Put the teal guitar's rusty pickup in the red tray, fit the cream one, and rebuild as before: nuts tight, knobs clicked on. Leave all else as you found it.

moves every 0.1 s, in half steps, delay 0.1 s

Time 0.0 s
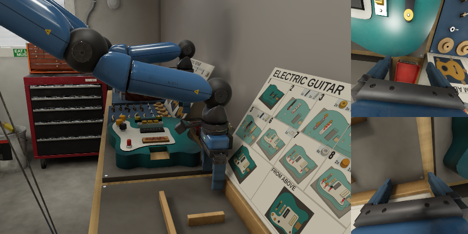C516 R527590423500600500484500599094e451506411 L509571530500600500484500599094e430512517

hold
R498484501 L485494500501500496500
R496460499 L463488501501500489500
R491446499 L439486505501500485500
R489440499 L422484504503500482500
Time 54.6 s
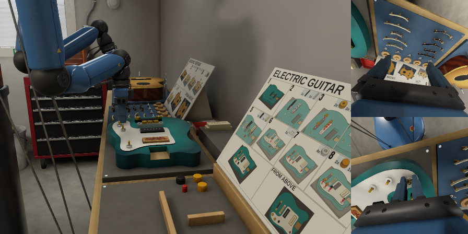C516 R450579513500600500473500596017e418526440 L438548578535593512466500594094e362524523

R500498500500382500500
R500498500500382500500
R500498500500382500500
R500498500500382500500
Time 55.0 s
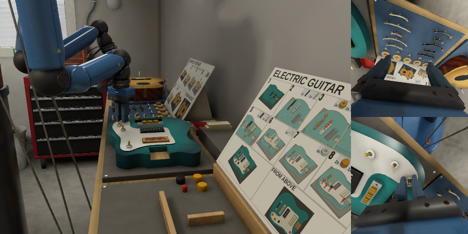C516 R450579513500600500408500538017e418526440 L438548578535593512466500594094e362524523

R500498500500382500500
R500498500500382500500
R500498500500382500500
R500498500500384500500
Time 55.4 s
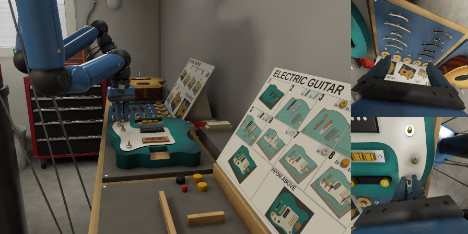C516 R450579513500600500413500452017e418526440 L438548578535593512466500594094e362524523

R500498500500384500500
R500498500500382500500
R500498500500382500500
R500498500500382500500
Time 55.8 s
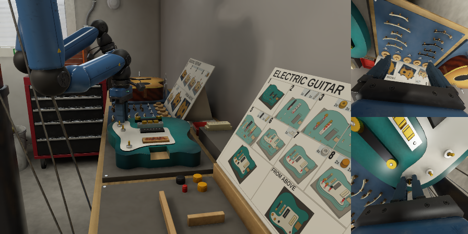C516 R450579513500600500483500401017e418526440 L438548578535593512466500594094e362524523

R500498500500382500500
R500498500500382500500
R500498500500390500500
R500498500500432500500
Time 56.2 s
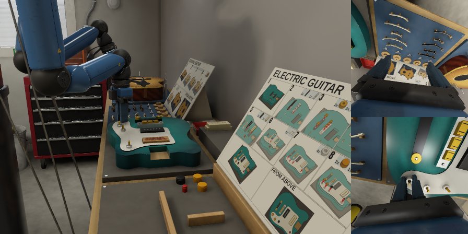C516 R450579513500600500566500425017e418526441 L438548578535593512466500594094e361524523

hold
hold
R500498500500500500500
R500498500500500500510
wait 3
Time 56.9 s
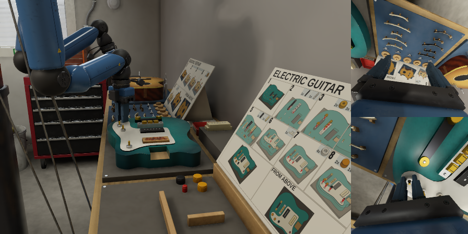C516 R450579513500600500580500439017e418526441 L438548578535593512466500594094e362524523

hold
hold
R500500500500508500500
R500500500500550500500
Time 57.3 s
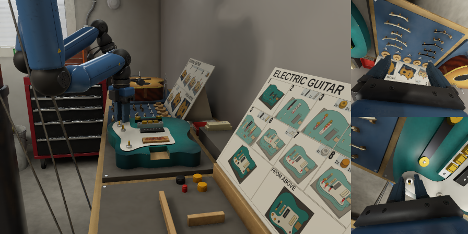C516 R450578513500600500579500439027e418526441 L438548578535593512466500594094e362523523

R500500500500594500500
R499500498500614500500
R499500498500616500500
R500500500500618500500
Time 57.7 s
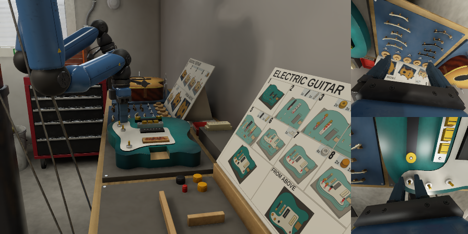C516 R450579513500600500532500405027e418526441 L438548578535593512466500594094e361523523

R500500500500618500500
R500500500500618500500
R500500500500618500500
R500500500500616500500
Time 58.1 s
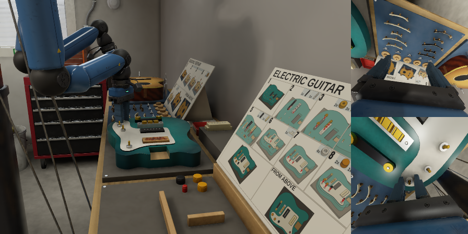C516 R450579513500600500446500416027e418526440 L438548578535593512466500594094e361523523

R500500500500616500500
R498498501500618500500
R498498501500618500500
R500500500500618500500
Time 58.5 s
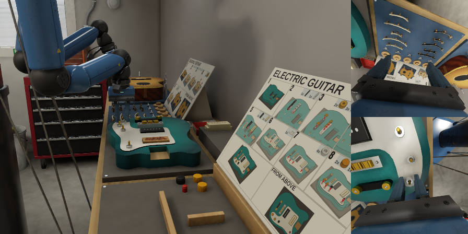C516 R450579513500600500401500490027e418526440 L438548578535593512466500594094e361524523

R500500500500618500500
R500500500501618502500
R500500500501616502500
R500500500500616500500
